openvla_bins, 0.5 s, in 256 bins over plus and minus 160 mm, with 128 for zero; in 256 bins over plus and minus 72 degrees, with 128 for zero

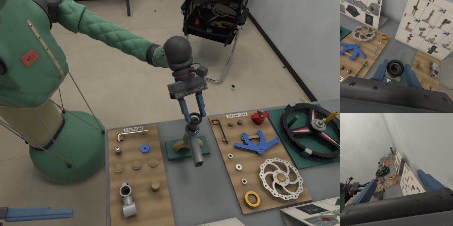R -137 188 255, 95 8 29, 7 89 -45, 110. L 81 9 677, 28 94 19, -90 33 -30, 45. Base. Camera 772, 5 -59 -81

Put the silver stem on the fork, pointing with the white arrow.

128 128 128 128 128 128 255 127 139 142 127 129 128 82 128 128 128
